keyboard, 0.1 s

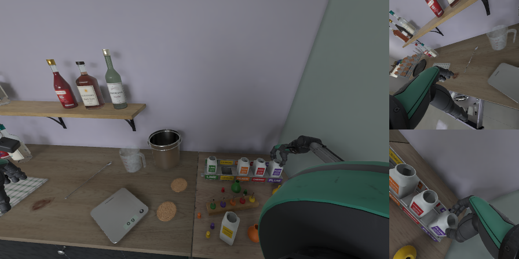R 456 519 579, 6 100 2, -16 -1 99, 39, tips 15 18 125, 24 72 126, 6 72 126, -10 43 56, -22 42 51. L -500 334 251, 0 100 0, 58 0 -81, 96, tips 15 12 123, 21 -106 124, 4 -106 125, -13 -107 122, -28 -104 102. Base. Head -36 29. Camera 656, 0 49 87, 100 0 0

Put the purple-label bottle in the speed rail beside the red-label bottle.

R> a1 r8 q1 z10 thumb 0 -4 0 index 0 6 0 middle 0 5 0 ring 0 -1 1 little 0 -1 1
